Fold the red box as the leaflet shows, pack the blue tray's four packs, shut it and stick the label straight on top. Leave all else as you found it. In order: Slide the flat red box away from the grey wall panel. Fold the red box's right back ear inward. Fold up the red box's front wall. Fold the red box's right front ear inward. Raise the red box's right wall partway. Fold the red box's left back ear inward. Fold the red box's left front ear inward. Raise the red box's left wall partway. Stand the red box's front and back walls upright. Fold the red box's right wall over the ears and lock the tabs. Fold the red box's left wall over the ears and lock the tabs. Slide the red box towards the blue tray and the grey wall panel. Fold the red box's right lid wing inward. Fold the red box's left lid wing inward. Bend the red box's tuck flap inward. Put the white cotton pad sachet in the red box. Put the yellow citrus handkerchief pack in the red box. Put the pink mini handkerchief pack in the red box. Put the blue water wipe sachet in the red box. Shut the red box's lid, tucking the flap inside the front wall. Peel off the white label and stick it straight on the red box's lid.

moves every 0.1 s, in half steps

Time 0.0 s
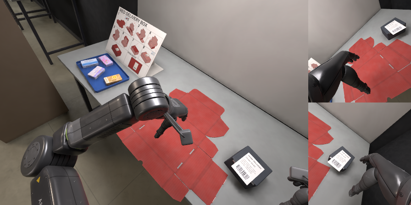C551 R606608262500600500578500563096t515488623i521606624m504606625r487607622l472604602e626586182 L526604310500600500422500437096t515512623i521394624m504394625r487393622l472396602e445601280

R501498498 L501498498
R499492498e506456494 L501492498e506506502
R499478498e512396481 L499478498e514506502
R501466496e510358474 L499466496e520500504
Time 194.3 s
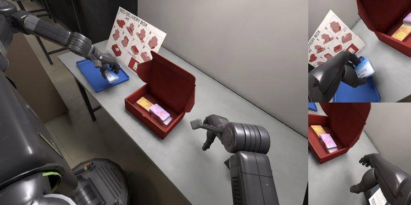C551 R562617310500600500528500596084t515497624i521596625m504596625r488596621l472597606e544581210 L459630394495600505423500436043t516484625i521425625m504426626r487431622l473430609e367572400

L571488411500486500500
L576490415500488500500
L581494420498488499500e647494505
L586496424500488500500e648494495
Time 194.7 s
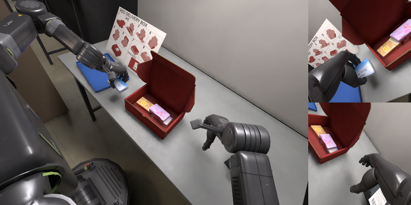C551 R562617310500600500528500596084t515497624i521596625m504596625r488596621l472597606e544581210 L473629378495600505429500429043t516484625i521425625m504426626r487431621l473430609e394571404

L589500433500490500500e644498479
L595502441500492500500e635504470
L602504462500494500500e615506466
L605508480e599508463
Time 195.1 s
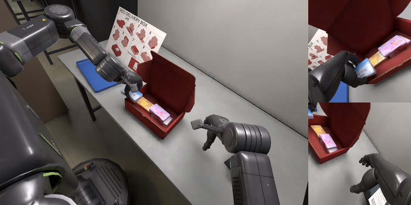C551 R562617310500600500528500596084t515497624i521596625m504596625r488596621l472597606e544581210 L492629366494600505434500425043t516484625i521425625m504426626r487431621l473430609e420571399

L591518496e572512470
L572528505
L540536514
L518536518
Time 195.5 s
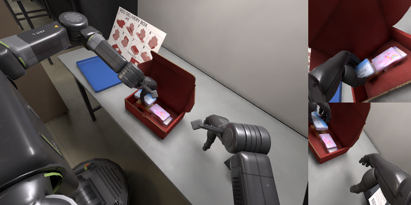C551 R562617310500600500528500596084t515497624i521596625m504596625r488596621l472597606e544581210 L507635366494600505434499425043t516484625i521425625m504426626r487431621l473430609e431574393

L502524513
L498510506
hold
hold
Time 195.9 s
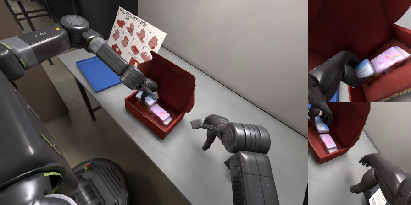C551 R562617310500600500528500596084t515497624i521596625m504596625r488596621l472597606e544581210 L508638368494600505434500425043t516484625i521425625m504426626r487431621l473430609e431576394

hold
hold
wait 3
L496498501500498500500
hold
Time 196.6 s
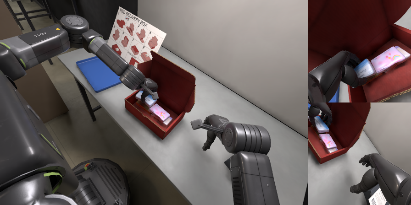C551 R562617310500600500528500596084t515497624i521596625m504596625r488596621l472597606e544581210 L508638368494600505434500424043t516484625i521425625m504426626r487431621l473430609e431576394

hold
hold
L495504503500506500500
L494510505500510500500
L494520506
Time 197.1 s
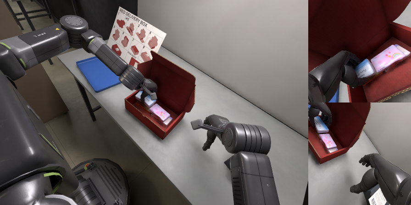C551 R562617310500600500528500596084t515497624i521596625m504596625r488596621l472597606e544581210 L507640368494600505432500427043t516484625i521425625m504426626r487431621l473430609e430577394

L495524503499504498500
L498526499
L501520496
L509512490
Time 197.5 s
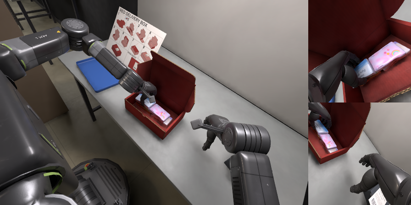C551 R562617310500600500528500596084t515497624i521596625m504596625r488596621l472597606e544581210 L508644368495600505431500428043t516484625i521425625m504426626r487431621l473430609e429580394

L512508487
L512508487e520498489
L506510494e516502490
L501506498
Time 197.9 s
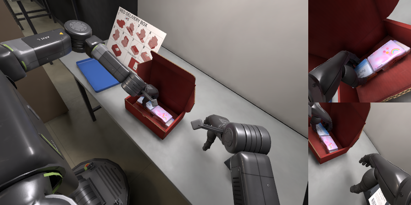C551 R562617309500600500528500596084t515497624i521596625m504596625r488596621l472597606e544581210 L510647366495600505431500428043t516484625i521425625m504426626r487431621l473430609e432580392

L498502499
hold
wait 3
Rt500506500i500493500m500494500r500494500l500495502 Lt499498500i500500501m500499500r500499500l500498500
Rt500512500i500488500m500489500r500488500l500490503 Lt499504500i500494501m500494500r500491501l500493501
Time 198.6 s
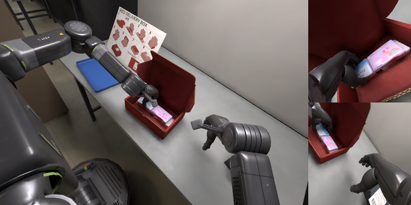C551 R562617310500600500528500596077t515500624i521592625m504593625r488593621l472594607e544581210 L510647366495600505431500428044t515484625i521424626m504425626r487430622l473429609e432581392

Rt500512500i500487500m500488500r500488500l500490503 Lt499510500i500488501m500487500r500483500l499482500
Rt500511500i500494500m500489500r500489500l500492501 Lt500511499i500487499m500487499r500483500l500482499
Rt500504500i500494500m500495500r500495500l500495500 Lr500488499
Rt500504500m500496500r500497500l500496500 Ll500495499
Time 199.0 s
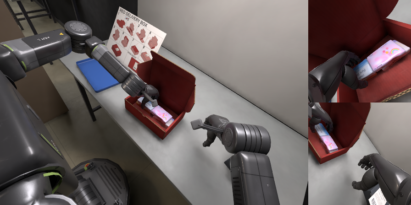C551 R562617310500600500528500596055t515512624i521582625m504581625r488581621l472583609e544581210 L510647366495600505431500428069t515495624i521411625m504412625r487411622l473409609e432581392

Rt500503500i500497500m500499500 Li500499500
Rt501516498i500492499m500495499
Rt500502500i500499500m500499500
Rt500498500
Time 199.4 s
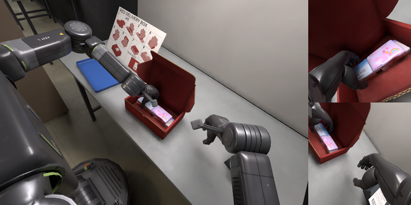C551 R562617310500600500528500596043t515520624i521577625m504578625r488581621l472582609e544581210 L510647366495600505431500428070t515496624i521411625m504411625r487410621l472410609e432581392

R498496501502500501500
R499494504504500501500t500496500 L498496499
R498492508507498504500 L496484499
R498488514508498509500 L493466496
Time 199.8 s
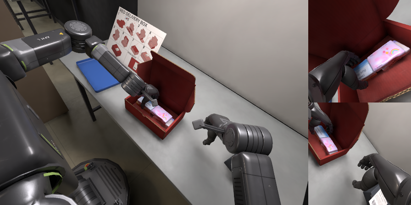C551 R562617311498600503527498596050t515514624i521579625m504579625r488581621l472582609e544581210 L510645366495600505431500428070t515496624i521411625m504411625r487410621l472410609e432581392

R499486516511498512500 L483442493
R502484521514496515500 L472420489500502500500e481454513
R501482523516496515500 L447418494498502499500e463452520
R501482523516496515500 L417438504497504497500e427464534
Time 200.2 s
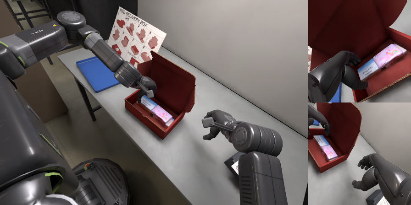C551 R562614315488599512526492596050t515514624i521579625m504579625r488581621l472582609e545582212 L503632365496600504430500428070t515496624i521411625m504411625r487410621l472410609e428573395

R501480525516496515500 L392462517494504494500e390482544
R499482525516496515500 L383476527492506491500e368494541
R501480525518496516500 L390474538490510486500e346498532
R501482523518496518500 L408470547485518481500e327502518
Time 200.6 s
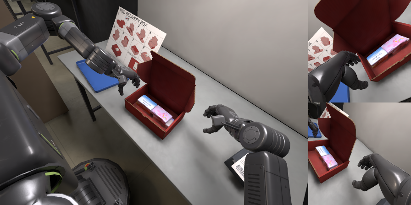C551 R563611321477595523524483596050t515514624i521579625m504579625r488581621l472582609e545584214 L483626370504600498426502432070t515496624i521411625m504411625r487410621l472410609e404571403

R504482522516496517500e504508514 L427464553482524476500e318504501
R501484523516496515500e504510516 L443460556481526473500
R503482524516496515500e504508516 L453458557482524471500
R501484523516496515500 L464462558482524471500
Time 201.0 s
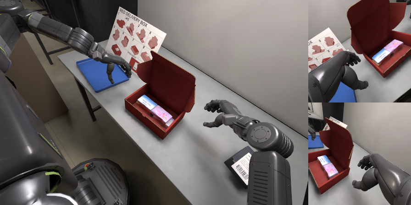C551 R563607325466589532524476594050t515514624i521579625m504579625r488581621l472582609e546586217 L473619381519597484417508445070t515496624i521411625m504411625r487410621l472410609e371572401

R504484522516496517500 L483460555482522469500
R503484524518496516500 L508456555483520466500
R506486523518496516500 L530458553484518464500
R505486525516496515500 L544458553484518464500
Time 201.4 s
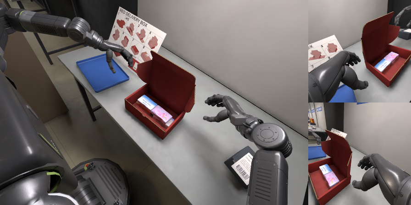C551 R563604330456580540524467591050t515514624i521579625m504579625r488581621l472582609e547589220 L476611391537588469413521455070t515496624i521411625m504411625r487410621l472410609e358573397

R506486523514496515500 L549458553486516464500
R502488520512496514500 L551458551486516464500
R502490513511498512500 L542464546487514469500
R500490508508498509500 L533470535489510474500
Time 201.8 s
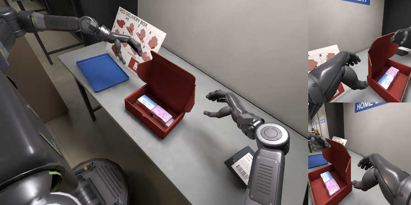C551 R564602334448572546525462589050t515514624i521579625m504579625r488581621l472582609e547592225 L486603400551574457415535461070t515496624i521411625m504411625r487410621l472410609e363577399

R498492506505500506500 L519480520493506483500
R498496501 L508490507
R498496499502500501500
R499498498
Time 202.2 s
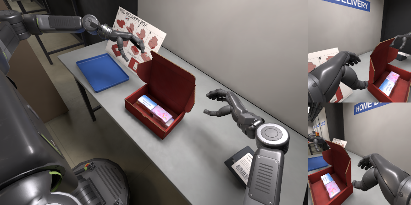C551 R564601335447571547526461588050t515514624i521579625m504579625r488581621l472582609e547593226 L488601402554571454416539462070t515496624i521411625m504411625r487410621l472410609e365580400

L499498498
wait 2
L499498498
R499496498 L499498496
hold
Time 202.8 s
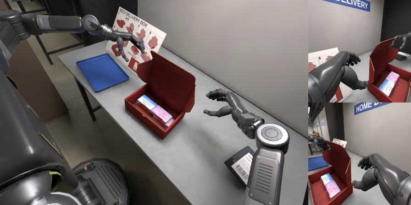C551 R564601335447571547526461588050t515514624i521579625m504579625r488581621l472582609e547593226 L488601402554571454416539461070t515496624i521411625m504411625r487410621l472410609e366580400

hold
hold
R490496518 L518498495t500496500i500503500m500503500r500503500l500502500
R480496538 L541496489t500493500i500505500m500505500r500506500l500504500
R473496554 L560496487502502499500i500505500l500503500e558494516
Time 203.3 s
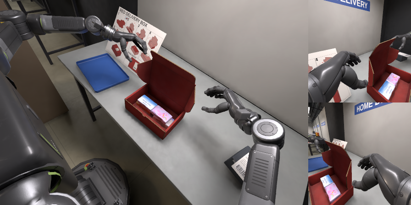C551 R562601340447571547526461588050t515514624i521579625m504579625r488581621l472582609e547594228 L493601400554571454416539462062t515491624i521414625m504415625r487414621l473415610e369580401

R472498558501500498500 L563496484t500494500i500505500m500505500r500505500l499500499e560490514
R471498546 L548498479t500496500i500505500m500505500r500505500l499498499e541486510
R467502526 L528502471t500499500i500501500m500500501l499499498
R452506506502502499500 L514504454t500489499i500505500m500502500l499501498
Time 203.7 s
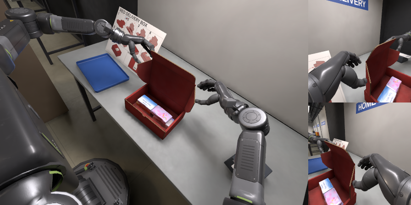C551 R557602348447571547525461588050t515514624i521579625m504579625r488581621l472582609e548594234 L502602396554571454416539463054t515487624i521418625m504418625r487419621l473417611e377578403

R437508500505502497500e496500474 L511508436503500497500t500499500i500502500m500502500l499496499
R439516496505500497500 L507514435506500495500t501490499i500506499m500504499l499499499
R450516493505500497500 L503516449506500495500t500504501i500499500m500501500l500502500
R464520487506500495500 L495520461506500495500i500499500l500501499
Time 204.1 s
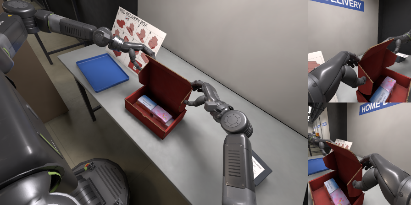C551 R546604347449570549525457587050t514514624i521579625m504579625r488581621l472582609e547595229 L503604386556571457417543464046t514483624i521422625m504421625r487420621l473418610e379572403

R470522481506500494500t501501501 L487522467506500495500t500506501l500501500
R474524475506500494500 L480524469506500494500t501504500e482536497
R471530472509500492500 L474530467509500492500t502503500e471574493
R468544467512498489500 L471544464512498489500e464596487
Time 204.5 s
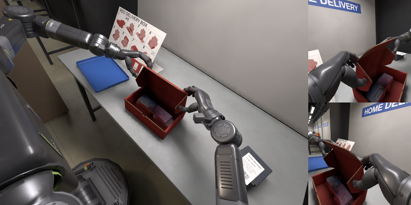C551 R541610343453570553523452585050t515515625i521580625m504579625r488581621l472582609e545597222 L499610379559571460419548467052t514487624i521421625m504420625r487420621l473418609e376577402

R467558465516498488500t501500500 L467556463514498488500e461608478
R469568463517500486500 L468566467517500484500t502500500e460614467
R476570468517500486500 L473568473517500484500r500501500e464606462
R484564476514500488500 L481564482517500486500t500494500i500503500m500501500r500502500l500502500e472592460
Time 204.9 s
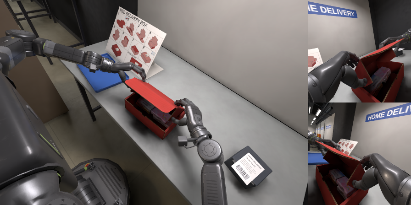C551 R536623336459568560517441579050t515515625i521580625m504579625r488581621l472582609e539604214 L494622374565568467424559472052t516488624i521420625m504420625r487420621l473418610e368597397

R491550487511500491500t501500499 L488550490512500489500t500487499i500506500m500503500r500506500l500506500e482566469
R497528495 L494530498t500484498i500508499m500504499
R500512500503500497500 Lt501490499i500505500m500502500
Ri499498501 Li500506500m500504500r500505500l500504500
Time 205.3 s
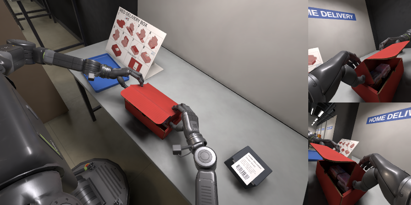C551 R536628335462567563515437576052t515513624i521580625m504580625r488581621l472582609e536610212 L493627373568567470427563475039t514477624i521423625m504423625r487426621l473424609e366606393

Ri499498500 Lt501499500l500504500
Lt501501500i499504500r500504500
Li499502500m500501500
Rt501503501i500499500 Lt501502501
